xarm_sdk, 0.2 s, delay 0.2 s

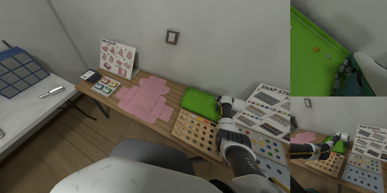R 588 -481 800, 0 1 -100, 96 -29 0, 11, tips 17 28 106, 17 65 108, 7 44 74, -10 40 66, -22 39 60. Base. Camera 70 10 1498, 58 13 -80, 20 -98 -1
arm.set_servo_cartesian([588.0, -480.7, 799.8, 179.9, -0.5, 73.1])
arm.set_gripper_position(98)
arm.move_thumb(17.3, 28.4, 106.2)
arm.move_index(17.5, 65.2, 107.6)
arm.move_middle(6.6, 43.8, 74.4)
arm.move_ring(-9.8, 40.1, 65.8)
arm.move_little(-21.5, 39.0, 59.6)
base.move(0.0, 0.0, 0.0)

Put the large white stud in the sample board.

arm.set_servo_cartesian([587.4, -481.2, 799.1, 180.0, -0.4, 73.0])
arm.set_gripper_position(33)
arm.move_thumb(17.3, 33.4, 106.2)
arm.move_index(17.5, 60.1, 107.5)
arm.move_middle(6.6, 43.9, 74.6)
arm.move_ring(-9.9, 40.2, 65.6)
arm.move_little(-21.1, 39.1, 59.0)
base.move(0.0, -0.1, 0.0)
